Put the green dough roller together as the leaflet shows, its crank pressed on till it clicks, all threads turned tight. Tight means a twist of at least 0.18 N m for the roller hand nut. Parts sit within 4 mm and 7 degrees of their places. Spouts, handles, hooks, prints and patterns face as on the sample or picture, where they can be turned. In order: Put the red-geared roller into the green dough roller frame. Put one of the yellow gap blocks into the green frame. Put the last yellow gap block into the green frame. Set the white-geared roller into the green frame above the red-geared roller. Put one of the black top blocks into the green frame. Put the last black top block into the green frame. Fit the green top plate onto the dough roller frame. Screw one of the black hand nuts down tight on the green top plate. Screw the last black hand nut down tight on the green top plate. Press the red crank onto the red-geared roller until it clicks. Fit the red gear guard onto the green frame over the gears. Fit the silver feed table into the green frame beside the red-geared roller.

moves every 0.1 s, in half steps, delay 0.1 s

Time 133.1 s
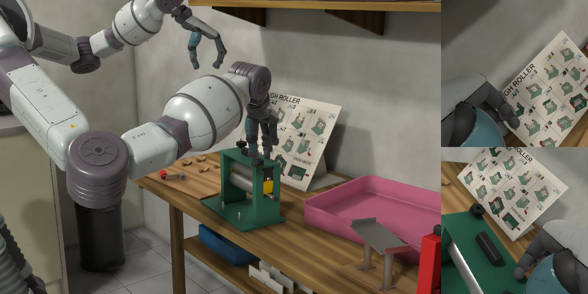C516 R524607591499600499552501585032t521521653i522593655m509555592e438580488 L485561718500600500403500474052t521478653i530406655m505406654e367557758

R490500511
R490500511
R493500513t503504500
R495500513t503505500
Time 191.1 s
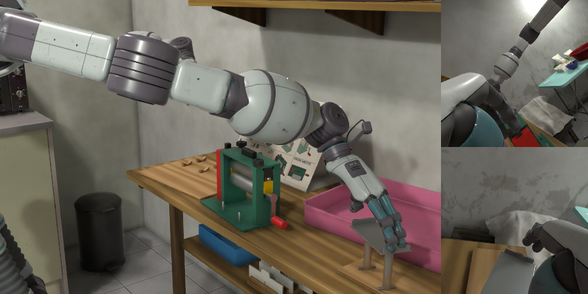C516 R580626513525597504522498402119t522463637i529652639m506653639e462534492 L470585694513585449479553582040t522472653i530412655m506412654e352550766

R502508501t500504502i501493505m500494504
R500500500500500500500i501494505m500495504
Rt500503501i500495504m500495504
Rt500502501i500495504m500496504
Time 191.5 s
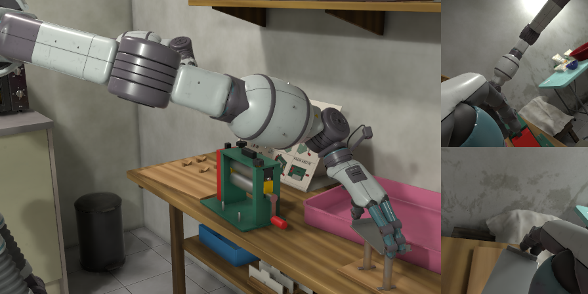C516 R581627513525597504522498402119t522467640i530645645m506646644e462536494 L470585694513585449479553582040t522472653i530412655m506412654e352550766

Ri500493504m500495504
Ri500498501m500495504
Rm500494504
Rm500494504
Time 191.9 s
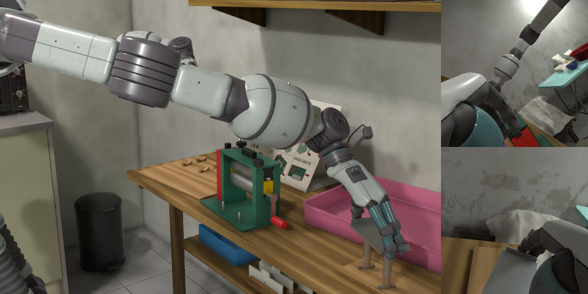C516 R581627513525597504522498402119t522469642i530640648m506641649e462536494 L470585694513585449479553582040t522472653i530412655m506412654e352550766

Rt500503501m500494503
Rt500505503m500499500
Rt500504503i500498501m500497500
Rt499505502i500494502m500494500
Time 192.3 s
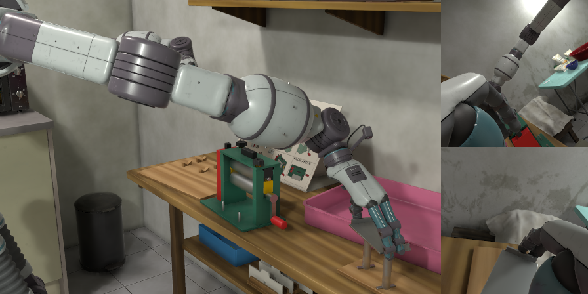C516 R581627513525597504522498402119t522473644i530641647m506639651e462536494 L470585694513585449479553582040t522472653i530412655m506412654e352550766

Rt499509503i500490504m500490502
R500498500t499510503i500490503m500490502
R494480504m500489502
R483464511500498500500e491476482
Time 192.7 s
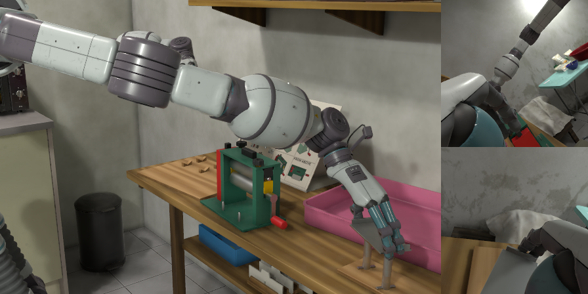C516 R581627513525597504522498402119t523475645i530639648m506638651e462536494 L470585694513585449479553582040t522472653i530412655m506412654e352550766

R455466531500494500500t498508502e482472466
R425482550500492500500e475480457
R406500563502492501500e472492458
R407496567502492501500e475492464
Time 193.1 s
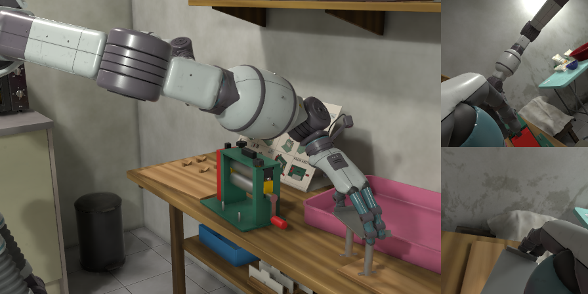C516 R569622521526597504525498403119t523475645i530639648m506638651e459531488 L470585694513585449479553582040t522472653i530412655m506412654e352550766

R407496567501494503500e478494471
R402502568501494503500t497507502i500490504e484498480
R404496568501494503500e487498483
R405494571501494503500e491498490
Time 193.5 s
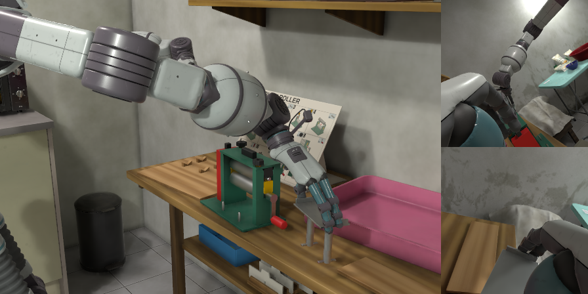C516 R550621535526596506530498405119t522475645i530639648m506638651e454530481 L470585694513585449479553582040t522472653i530412655m506412654e352551766

R402502568e497504497
R406496569501496503500e498502499
R404498568501494503500t498506502m501488503e503504503
R406498569501494503500e506506508
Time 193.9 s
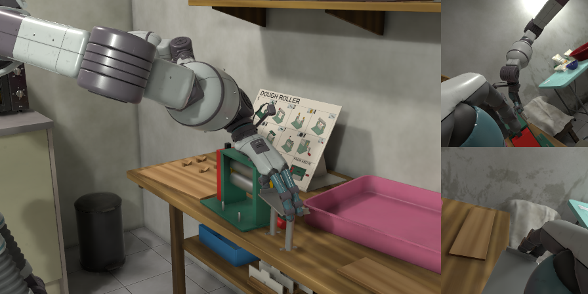C516 R528621551525596507533498406119t522475645i530639648m506638651e453531480 L470585694513585449479553582040t522472653i530412655m506412654e352550766

R406498569499494502500e512510515
R409494572499494502500e516510520
R416500577501494503500e525514532
R430496584501492503500e531514545
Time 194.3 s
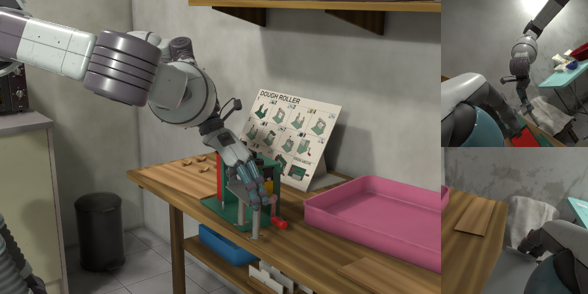C516 R509620565525596509537499407119t521474645i530638648m506637652e456533484 L470585694513585449479553582040t522472653i530412655m506412654e352551766

R445496591499490502500e539514558
R459494598499490502500e543514570
R474494605501490503500e546516580
R486490607502488501500e543514583
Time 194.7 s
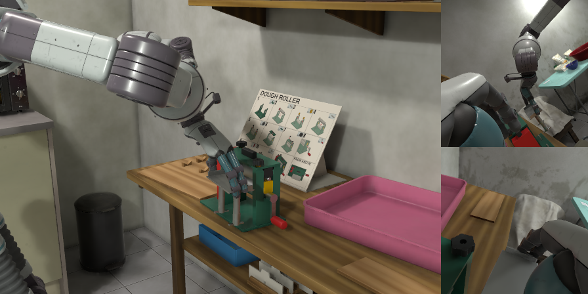C516 R500619583524597510543498410119t521474645i530638648m506637652e462535494 L470585694513585449479553582040t522472653i530412655m506412654e352550766

R492494590502490501500t499506501i499491503e536510572
R497494564500492500500e524506553
R497496533e512502527
hold
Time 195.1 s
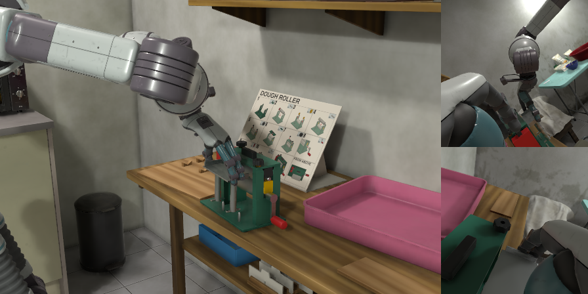C516 R499618600523597511549499413119t522475645i530638648m506638652e470538508 L470585694513585449479553582040t522472653i530412655m506412654e352550766

hold
R501502498502500501500
hold
hold
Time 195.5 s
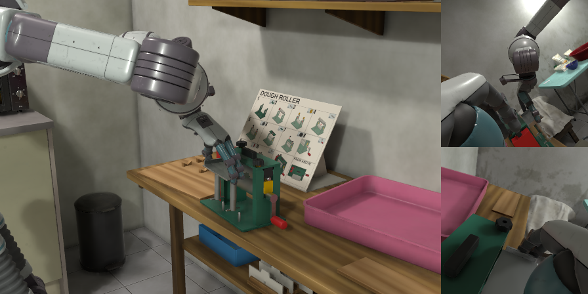C516 R499618600523597512549499413119t522475645i530639648m506638652e470538510 L470585694513585449479553582040t522472653i530412655m506412654e352550766

hold
R502500501
R508502503499500497500
R511502504
R511504504499498497500
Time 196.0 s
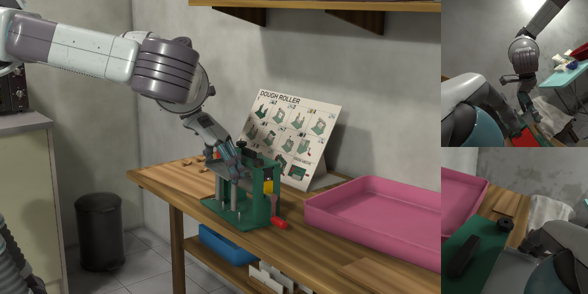C516 R500618600523597512549499413119t522475645i530639648m506638652e470538510 L470585694513585449479553582040t522472653i530412655m506412654e352550766

R509502505501498496500
R507504505i499489503m501487502
R506504502501500498500
R506506502
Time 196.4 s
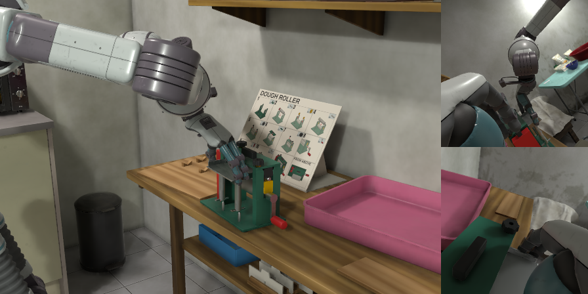C516 R502619601525596512549498413119t522475645i530638648m506638652e470538511 L470585694513585449479553582040t522472653i530412655m506412654e352550766

R502510501
R500512500
R500512500
R500500500
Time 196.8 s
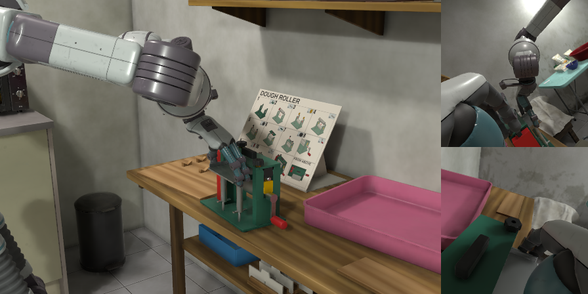C516 R503620602526596512549498413119t523475645i530638648m506637652e470539511 L470585694513585449479553582040t522472653i530412655m506412654e352550766

hold
hold
hold
Rt496505501
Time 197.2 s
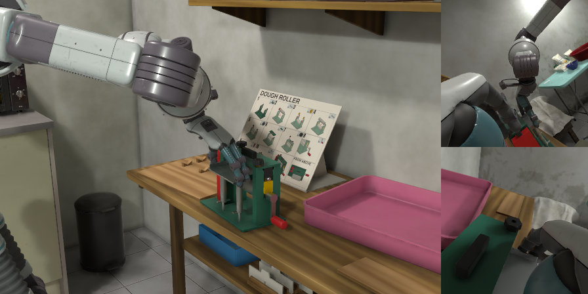C516 R503621602525596512550498413119t523475645i530638648m506637652e470539511 L470585694513585449479553582040t522472653i530412655m506412654e352550766

hold
R498496499
R501490498
R501486498
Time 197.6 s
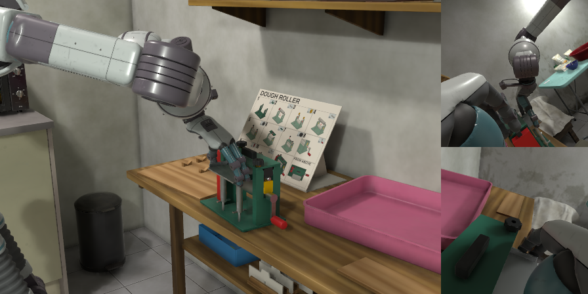C516 R502620602525596512550498413119t522475645i530638648m506637652e470539511 L470585694513585449479553582040t522472653i530412655m506412654e352550766

R500490500
hold
hold
hold
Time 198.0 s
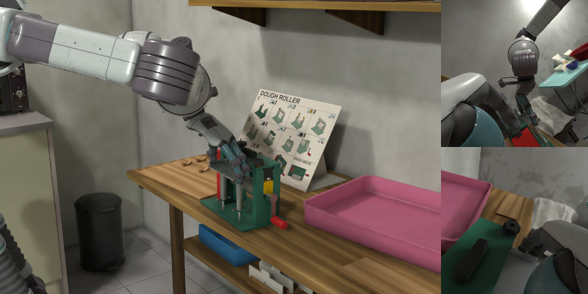C516 R502618601525596512549498413119t522475645i530638648m506637652e470539511 L470585694513585449479553582040t522472653i530412655m506412654e352550766

Ri500488504
R498500499500498500500
R497502497501496498500
R497504497
R496506499502498501500
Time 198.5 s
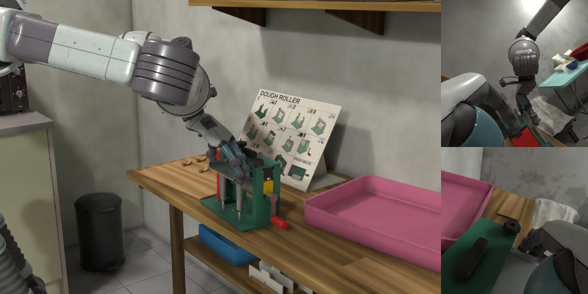C516 R502619601526596513551498414119t522475645i531638648m506637652e470539510 L470585694513585449479553582040t522472653i530412655m506412654e352550766

R498508499
R500512500
R500512500
R500512500
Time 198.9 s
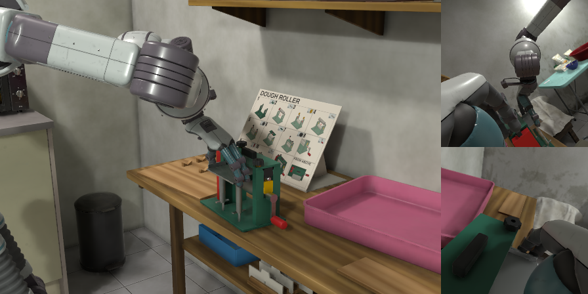C516 R502621601525596513551499414119t522475645i531638648m507637652e470539509 L470585694513585449479553582040t522472653i530412655m506412654e352550766

R500512500
R500498500
hold
hold
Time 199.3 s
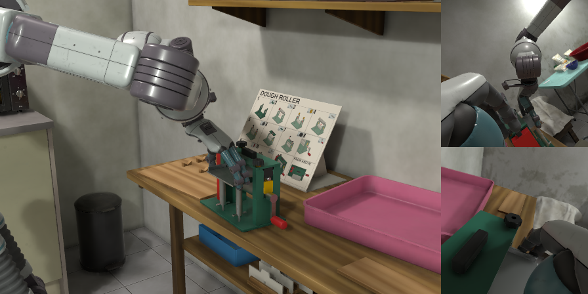C516 R502621601526596513551498414119t522475645i531638648m507637652e470540510 L470585694513585449479553582040t522472653i530412655m506412654e352550766

hold
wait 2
R499500502
R499504502
R499508502
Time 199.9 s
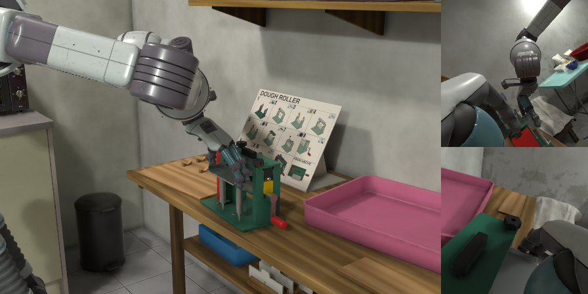C516 R502621601525596513551498414119t522475645i531638648m506637652e470540510 L470585694513585449479553582040t522472653i530412655m506412654e352550766

R500510500
R500510500
R500512500
R499512502
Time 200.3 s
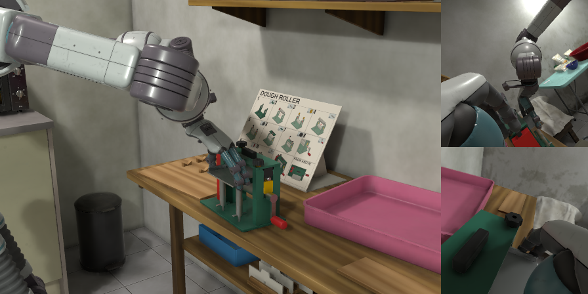C516 R502623601526596513551498414119t522475645i531638648m506637652e470542510 L470585694513585449479553582040t522472653i530412655m506412654e352550766

R497512501
R498510499
R500510500
R500510500
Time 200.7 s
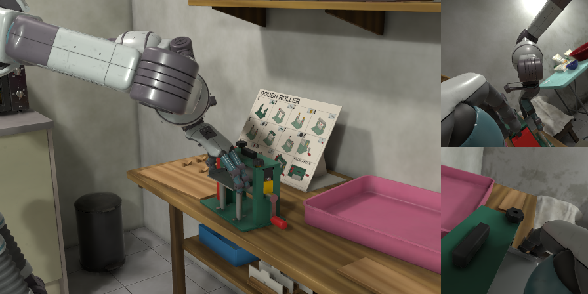C516 R502626601526596513551498414119t522475645i531638648m506637652e469543510 L470585694513585449479553582040t522472653i530412655m506412654e352550766

hold
hold
hold
Rt500503501i500494502m500494501
R499498502t501500500i500500501m500500501
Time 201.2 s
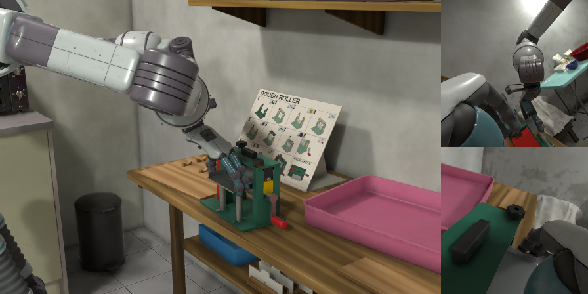C516 R502627601525596513551498414119t522475645i531638648m506637652e469543511 L470585694513585449479553582040t522472653i530412655m506412654e352550766

R499496502t500499500i500501500m500501500
R500496500t498499499i500500499m500500499
Rt498499499i500500499m500500499
Rt500498499i500501499m500500499
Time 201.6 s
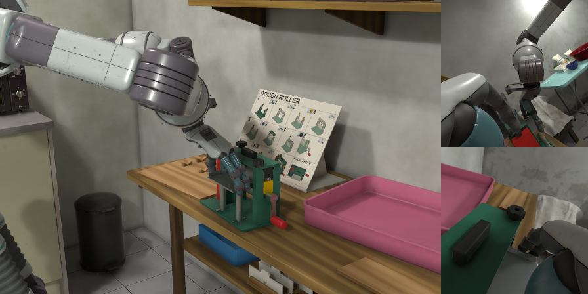C516 R502627601525596513551498414119t523473644i531640647m506640651e469543510 L470585694513585449479553582040t522472653i530412655m506412654e352550766

Rt500495497i500505496m500505496
Rt498491495i500509493m500508492
Rt499494497m500510491
Rt499498499i499504498
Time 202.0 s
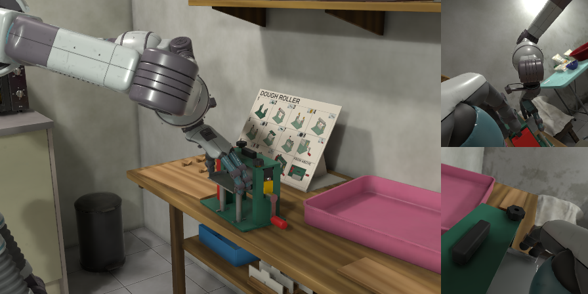C516 R502626601525596514551499414119t521466640i531647642m506645645e469543510 L470585694513585449479553582040t522472653i530412655m506412654e352550766

R500496500t500502500m500503498
R496474499e503484497
R496446499e503472492
R497418501t500496498e503462491
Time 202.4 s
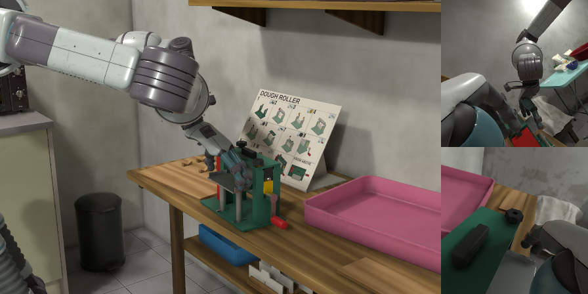C516 R502623601526596514551499414119t522471642i530649641m506650641e469542510 L470585694513585449479553582040t522472653i530412655m506412654e352550766

R504404508e504456495
R522410527e514460515
R542420549e520466539
R554432563e525470555
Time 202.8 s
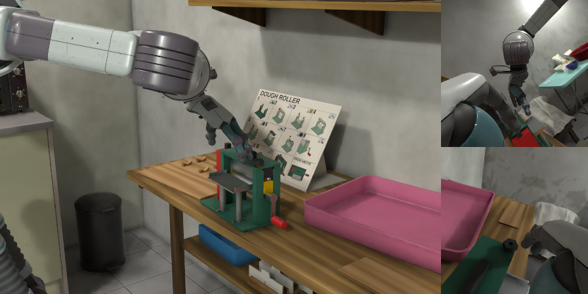C516 R505603606525596514551499414119t522468641i530649641m506650642e472532512 L470585694513585449479553582040t522472653i530412655m506412654e352550766

R560430570e527468562
R560434570e526470566
R555438566e522472563
R547444554
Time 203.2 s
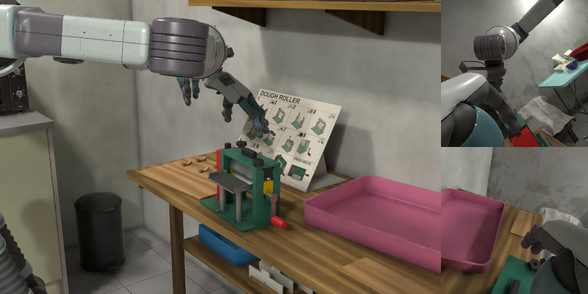C516 R516591619525596513551499414119t522468641i530649641m506650642e476527522 L470585694513585449479553582040t522472653i530412655m506412654e352551766

R533460539
R517482519
R506494506501498498500
R501500498
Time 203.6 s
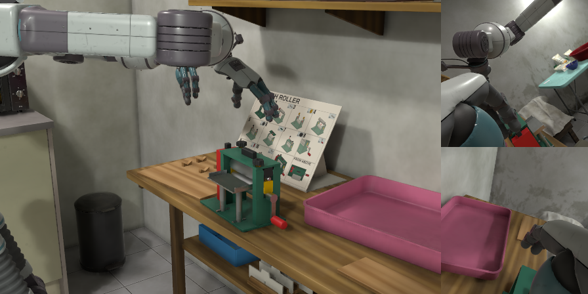C516 R522583626525596513551499414119t522468641i530649641m506650642e479524531 L470585694513585449479553582040t522472653i530412655m506412654e352550766

hold
hold
hold
hold
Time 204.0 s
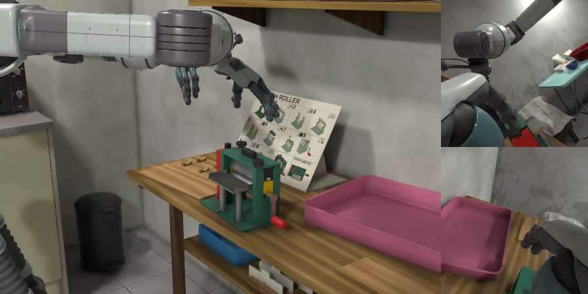C516 R522583625525596514552499414119t522468641i530649641m506650642e478524530 L470585694513585449479553582040t522472653i530412655m506412654e352550766

hold
hold
hold
hold
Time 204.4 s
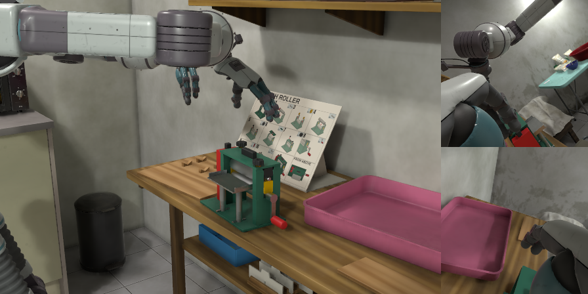C516 R522583625525596514552499414119t522468641i530649641m506650642e478524530 L470585694513585449479553582040t522472653i530412655m506412654e352550766

hold
hold
hold
hold
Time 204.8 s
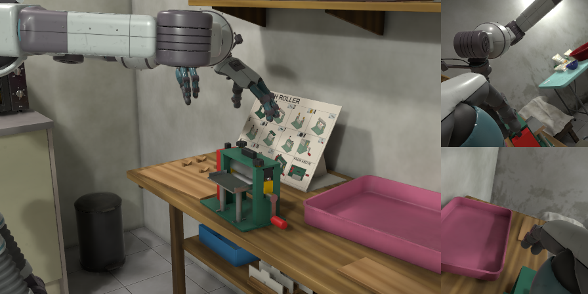C516 R522583625525596514552499414119t522468641i530649641m506650642e478524530 L470585694513585449479553582040t522472653i530412655m506412654e352550766

done
